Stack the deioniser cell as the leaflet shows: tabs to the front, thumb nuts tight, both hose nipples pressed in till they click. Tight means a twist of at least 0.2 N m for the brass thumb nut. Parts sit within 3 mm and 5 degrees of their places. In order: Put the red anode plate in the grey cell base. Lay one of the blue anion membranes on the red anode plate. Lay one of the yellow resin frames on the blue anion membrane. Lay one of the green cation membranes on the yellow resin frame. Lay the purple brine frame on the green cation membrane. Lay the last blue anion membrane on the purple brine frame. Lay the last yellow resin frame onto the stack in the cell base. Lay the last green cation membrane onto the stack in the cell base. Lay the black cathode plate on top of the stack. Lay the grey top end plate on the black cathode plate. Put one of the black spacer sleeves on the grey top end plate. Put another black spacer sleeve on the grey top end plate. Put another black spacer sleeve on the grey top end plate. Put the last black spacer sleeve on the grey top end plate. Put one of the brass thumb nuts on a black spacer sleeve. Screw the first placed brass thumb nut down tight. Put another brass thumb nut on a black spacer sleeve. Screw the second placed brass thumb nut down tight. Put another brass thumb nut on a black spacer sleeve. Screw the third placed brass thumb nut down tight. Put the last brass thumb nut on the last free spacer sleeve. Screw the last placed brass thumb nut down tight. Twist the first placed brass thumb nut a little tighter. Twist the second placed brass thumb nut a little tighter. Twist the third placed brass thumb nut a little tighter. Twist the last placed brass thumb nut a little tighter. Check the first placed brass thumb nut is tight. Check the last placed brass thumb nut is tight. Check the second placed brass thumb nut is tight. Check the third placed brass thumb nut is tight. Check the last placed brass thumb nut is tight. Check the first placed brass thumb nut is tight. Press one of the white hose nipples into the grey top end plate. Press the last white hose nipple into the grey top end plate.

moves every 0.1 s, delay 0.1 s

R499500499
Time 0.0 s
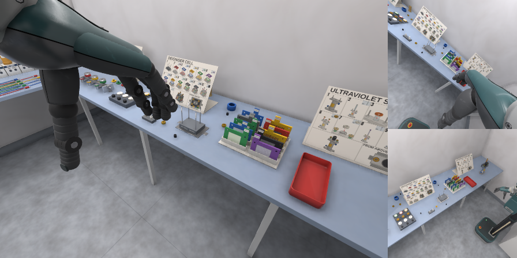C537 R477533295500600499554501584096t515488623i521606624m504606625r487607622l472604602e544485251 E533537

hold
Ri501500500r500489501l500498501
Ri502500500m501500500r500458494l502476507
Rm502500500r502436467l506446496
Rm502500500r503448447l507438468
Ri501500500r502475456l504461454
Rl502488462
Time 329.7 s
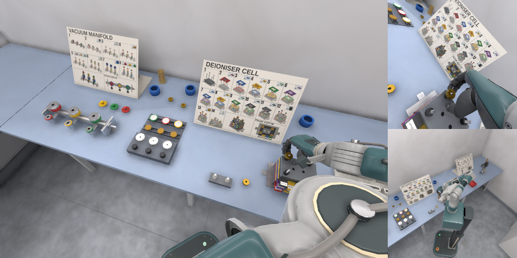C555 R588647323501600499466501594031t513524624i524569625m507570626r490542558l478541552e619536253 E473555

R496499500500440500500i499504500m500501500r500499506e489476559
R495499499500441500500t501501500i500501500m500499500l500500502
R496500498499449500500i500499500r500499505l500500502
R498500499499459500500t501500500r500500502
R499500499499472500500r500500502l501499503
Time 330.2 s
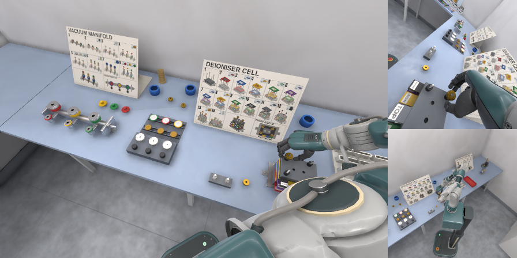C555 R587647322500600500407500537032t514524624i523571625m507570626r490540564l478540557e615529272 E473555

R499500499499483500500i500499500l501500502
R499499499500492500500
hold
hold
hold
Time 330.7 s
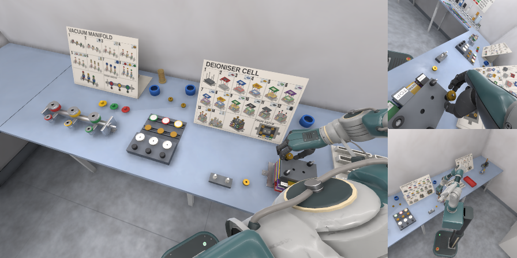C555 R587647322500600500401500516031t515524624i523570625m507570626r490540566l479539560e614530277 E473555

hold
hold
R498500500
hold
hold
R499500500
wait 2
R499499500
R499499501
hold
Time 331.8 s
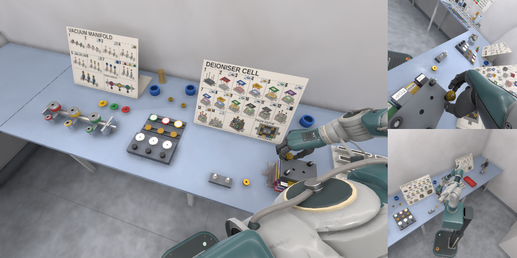C555 R586647323500600500401500516031t515524624i523570625m507570626r490540566l479539560e614531277 E473555

hold
R499500499
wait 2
Rt500505500i500495500m500494500
hold
Rm500494500
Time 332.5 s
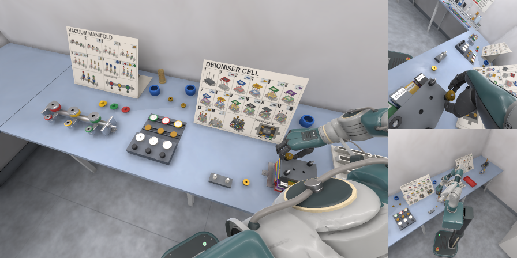C555 R586647323500600500401500516025t515527624i523566625m507566626r490540566l479539560e614531277 E473555

Rt500501500i500495500m500494500
Rt500499500m500494500
Ri500495500m500497500
Rt500504499i500499499m500498498
Rt501511498i500498499m499496498r500500498l500500498
Rt501516496i499496498m499494497r500500497
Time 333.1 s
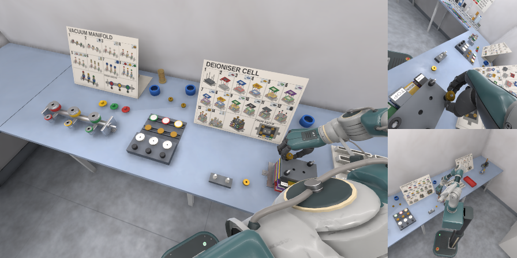C555 R586647323500600500401500516020t515527624i524562625m507561626r490540566l479539559e614531277 E473555

Rt501513497l501500497
Rt500510498m500495498r500500497
Rr500500497l501501498
Rl501500498
Rr500500497l500500498
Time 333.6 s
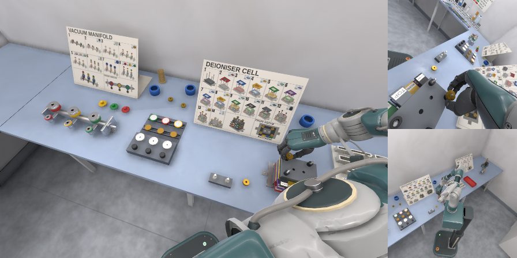C555 R586647323500600500401500516018t515529624i523563625m506561625r490540561l479540555e614531277 E473555

hold
Rr500501497l500500498
hold
Rt501512497i499494499m500494498r500501498l500501498
Rt501519494i499491497m500491496r500501499
R499499499500502500500t501520493i499490497r500501499
R499499499500507500500t501521493i499490497m500490496r500501499l500501499
R499499499500512501500r500501499
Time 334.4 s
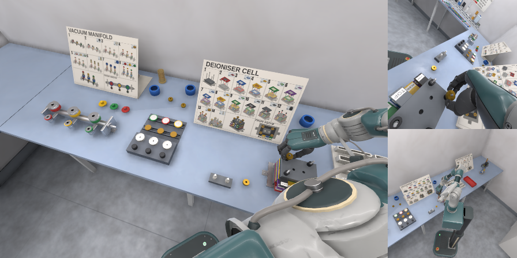C555 R586647323500600500402500520017t515530624i524562625m506560625r490542557l478541552e614530277 E473555

R499499499500514501500
R498499499500515500500
R498499500500515500500
R499499500501515500500t506520494
R499499500501515500500
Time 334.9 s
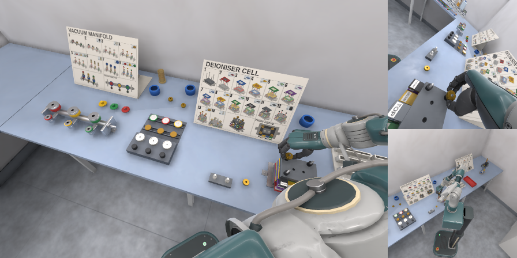C555 R586647323499600500410500543016t511530624i525561625m507561626r490542556l478541551e615529273 E473555

R499499500500515500500t508523492i497489496m499488494
R499499500500515500500t509526491i497488496m499487494
R498499500500515500500t510528489i497487495m498486493
R498499499500515500500m498486494
R499499499500515500500t512528489r499501499
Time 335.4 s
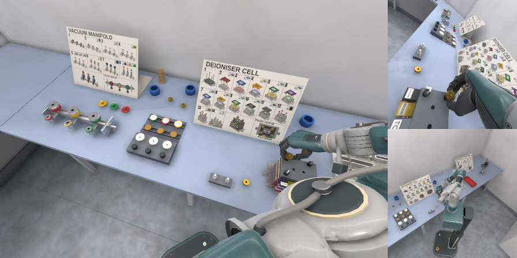C555 R586647323499600500424500565014t509530624i524560625m506559625r490542556l478541551e616529268 E473555

R499499500500516500500t513528489
R499499500500515499500
R498499500500512500500
R498499500500508500500t514528489i497487495
R498499500500506500500
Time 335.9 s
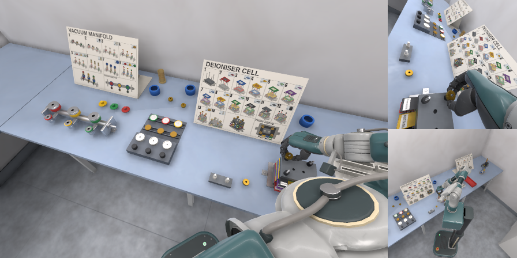C555 R586647323499600500439500580014t510531624i524560625m505559625r489543556l478542551e617530263 E473555

R498499500500505500500
R498499499500505500500t515529489
R498499499500505500500
R498499500500506500500
R498499500500506500500
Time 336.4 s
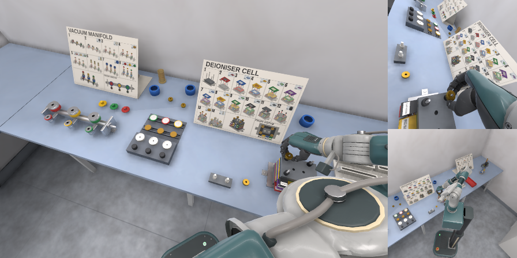C555 R586647323500600500446500584015t511530624i523560625m505559625r489543556l478542551e617531260 E473555

R498499499500505500500t516529488
R498499499500505500500
R498500500500506500500
R498500499500506500500
R497499499500509500500
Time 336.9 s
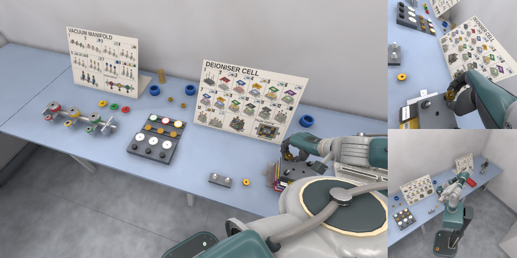C555 R587647323500600500454500589015t512530624i523561625m505559625r489543556l478542551e618533257 E473555

R497499500500512500500
R497499500500512500500
R497500499500508500500
R497500500500506500500
R497499500500505500500
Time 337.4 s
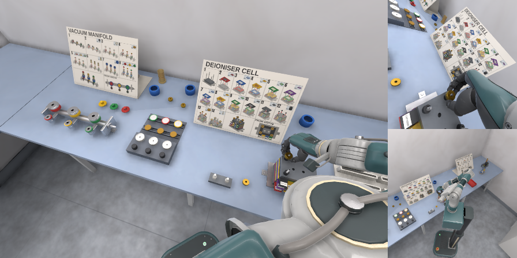C555 R587647323500600500468500595015t512530624i523561625m505559625r489543556l478542551e619537252 E473555

R497499500500506500500t516529487i498485494m500488494
R497500500500505500500
R497499500500504500500
hold
hold
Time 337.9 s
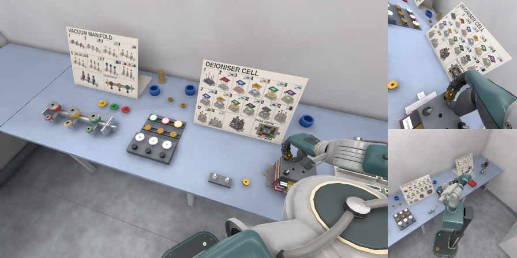C555 R587647323500600500474500597015t513530624i524561625m506559625r489543556l478542551e619539249 E473555

R498500500500500500500
hold
hold
Rt515529488i496484494
Rt513525491i497486495m500490496
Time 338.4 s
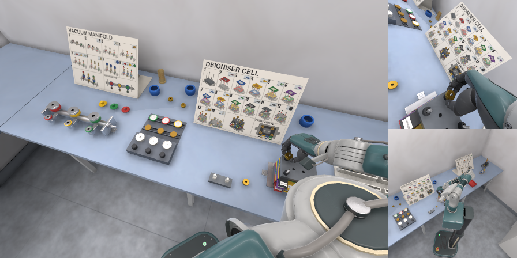C555 R587647323500600500474500597015t514530624i524561625m506558625r489543556l478542551e619539249 E473555

R497499500500497500500t506511497i498494498m500496498
R496499500500494500500t499500500i501500500m500501500
R496499500500491500500t500499500i500501500
R496499500500490500500t501499500i500502500m500502500
R497499500500490500500t502499500i500502500m500502500
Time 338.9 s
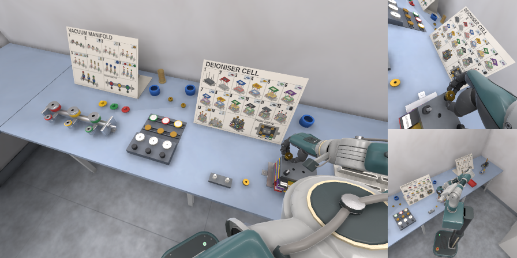C555 R586647323500600500464500593020t512527624i525563625m506560625r489543556l478542551e619536253 E473555

R498499500500490500500t502497500i500504500m500505500r500500501
R499499500500493500500t502493500i500508500m500512500r500499502l500500503
R499497500500496499500t502493500m500510500r500498506l500499503
R499490500t501497500m500506500r500499504l501498506
R500482500t500501500i499502500r500498506l501499503
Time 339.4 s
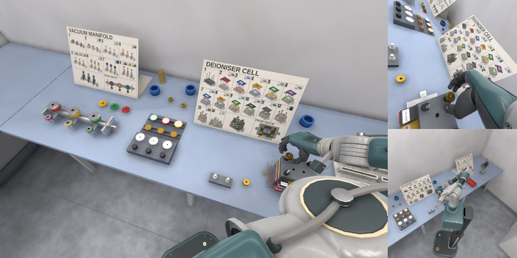C555 R586645324500600500454500589037t515520624i524571625m506572625r490541560l478540555e618532257 E473555

R500475499t500502500r500499505l500500503
R500473499r501498503l500500502
R499480499r500500502
R498490500
Rl501500501
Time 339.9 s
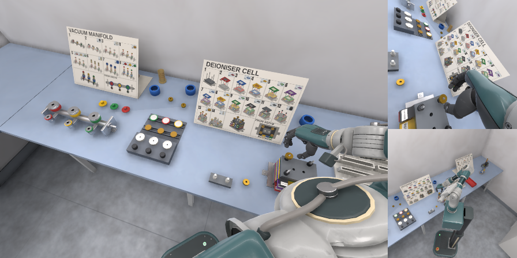C555 R587635324500600500455500589035t515522624i523572625m506572625r490540565l478540558e615521257 E473555

R499500500r500500501
hold
Rl500499501
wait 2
R499490500
R499479500
R499467499
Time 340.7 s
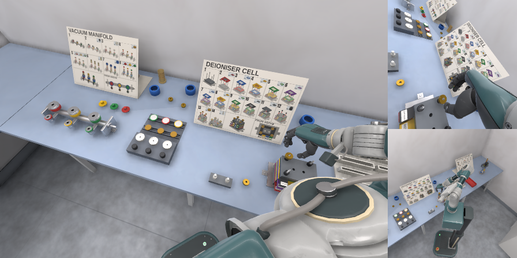C555 R586633324500600500455500589035t515522624i523572625m506572625r490540566l478539560e613517256 E473555

R499462499
R499464499
R499470500
R499478500
R499485500
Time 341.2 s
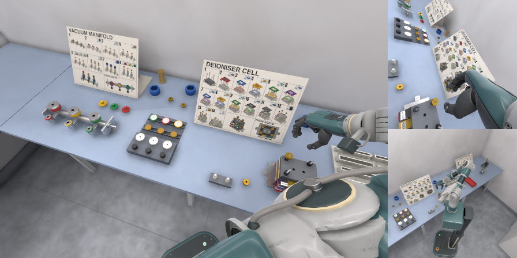C555 R587618323500600500455500589035t515522624i523572625m506572625r490540566l478539560e605503255 E473555

R499492500
R499497500
hold
hold
hold
hold
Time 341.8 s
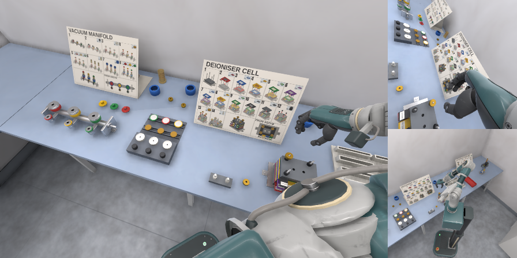C555 R587614323500600500455500589035t515522624i523572625m506572625r490540566l478539560e602499255 E473555

R499500499
hold
R500500499
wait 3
R498500500
R496502503
R493505507501502500500
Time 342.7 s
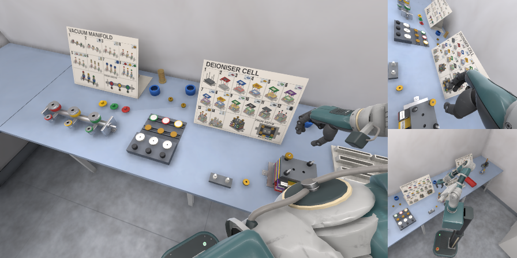C555 R586614324500600500455500589035t515522624i523572625m506572625r490540566l478539560e602500255 E473555

R490508513501503500500
R485511519502505500500
R480513525502506500500
R474515528502507500500
R469514530502508500500
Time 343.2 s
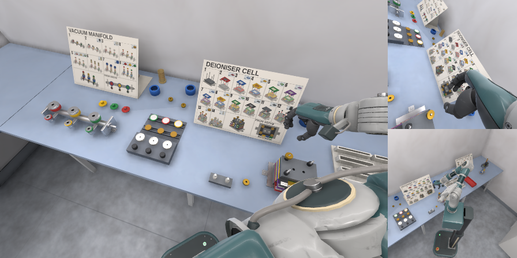C555 R579620334500600502463498593035t515522624i523572625m506572625r490540566l478539560e609510261 E473555

R463513532502509500500
R459510532502510501500
R455507531502510501500
R452502528501511501500e506547534
R449497524501511501500e502548535
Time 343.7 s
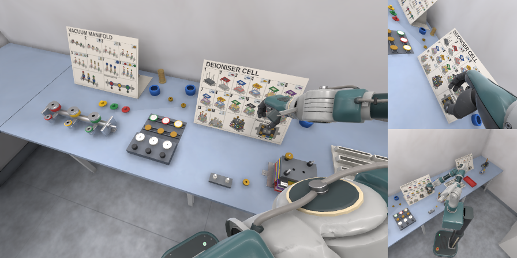C555 R559625349499600504479496598035t515522624i523572625m506572625r490540566l478539560e615531276 E473555

R448493519500510501500e497547536
R450489514500509501500
R452486510499509501500
R456483505499509500500
R460482501499508500500
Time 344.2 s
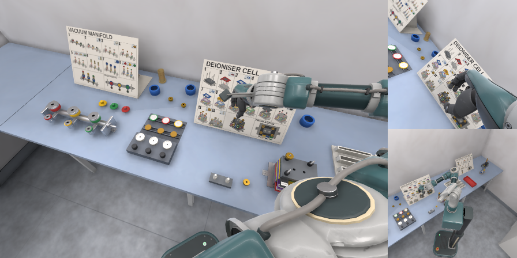C555 R535619356498600503495497600035t515522624i523572625m506572625r490540566l478539560e610552294 E473555

R465481498499506500500
R470482496499505500500
R476484495499504499500
R481487494499503499500
R486490495499502499500
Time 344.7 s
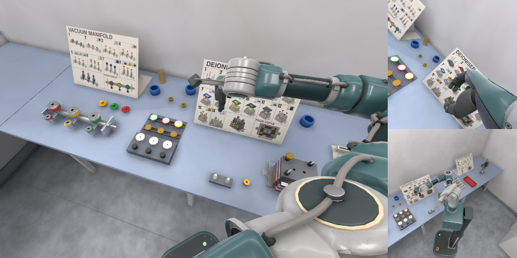C555 R521611355499600501503499600035t515522624i523572625m506572625r490540566l478539560e601563307 E473555

R492493496
R496496498500501500500
hold
hold
R495500484
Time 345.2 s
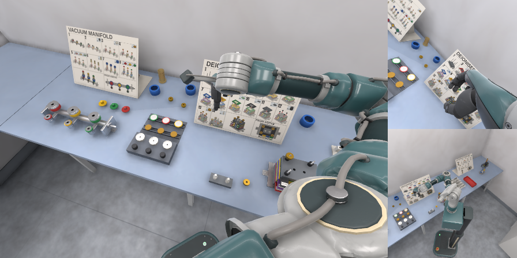C555 R519609354499600501505499600035t515522624i523572625m506572625r490540566l478539560e599565309 E473555

R491500471
R491500474
hold
R499500498499500500500
hold
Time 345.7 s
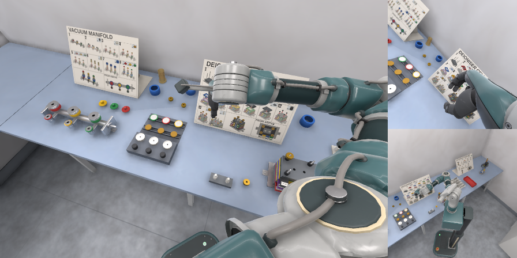C555 R517609347499600501505499600035t515522624i523572625m506572625r490540566l478539560e598566310 E473555

hold
hold
hold
R499499498
R499499498
hold
R499499498
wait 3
B498498496
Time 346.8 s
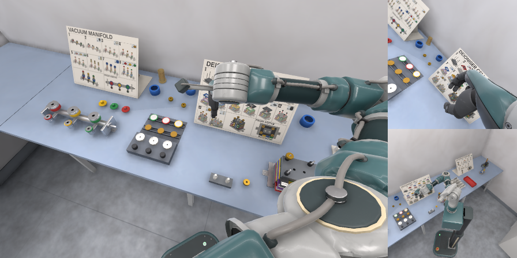C555 R517609346499600500505500600035t515522624i523572625m506572625r490540566l478539560e598566310 E473555

B493493486
B486486471
B477478455
B470472442
B464467431
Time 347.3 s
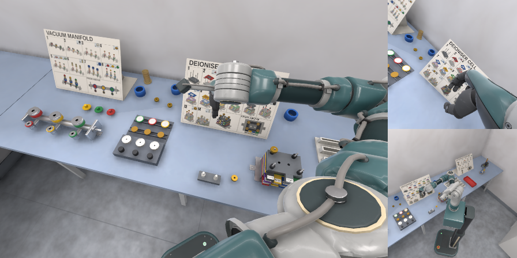C555 R518609346500600500505500600035t515522624i523572625m506572625r490540566l478539560e600565308 E473555

B460465424
B458463421
B458464421
B461465425
B465468431
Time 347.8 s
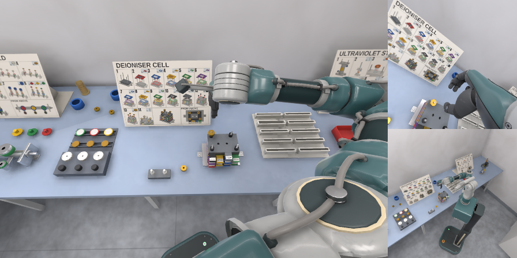C555 R516609346499600500505500600035t515522624i523572625m506572625r490540566l478539560e597566309 E473555

B470473442
B476479454
B484485469
B493492485
hold
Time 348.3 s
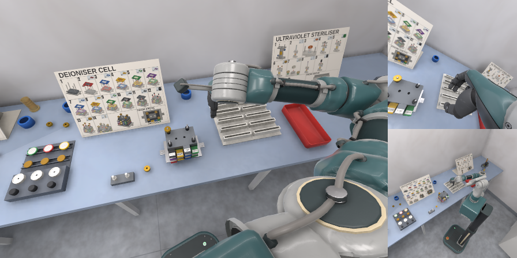C555 R516609347499600500505500600035t515522624i523572625m506572625r490540566l478539560e596566311 E473555

hold
hold
hold
hold
hold
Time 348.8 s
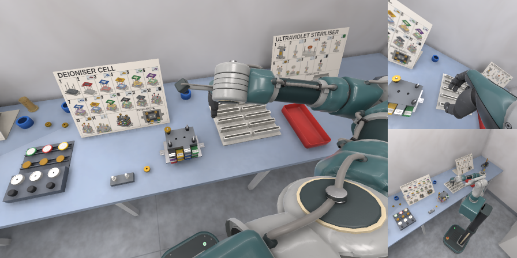C555 R517609346499600500505500600035t515522624i523572625m506572625r490540566l478539560e598566309 E473555

hold
hold
R488503494500498500500t500498500i500502500m500502500
R476507489500495500500t500497500i500503500m500503500
R463511485500492500500i500503500
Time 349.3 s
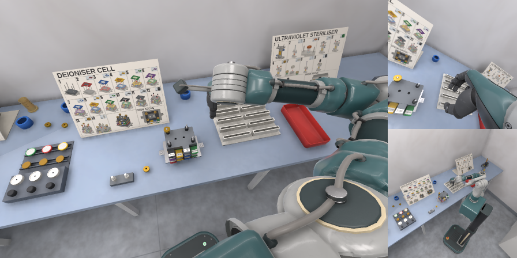C555 R512611345499600500502500600038t515520624i523573625m506573625r490540566l478539560e595569312 E473555

R456513483500490499500
R451515480500489499500
R448516479500488500500
R448517478500488500500e457524517
R448517478500488500500e455521515
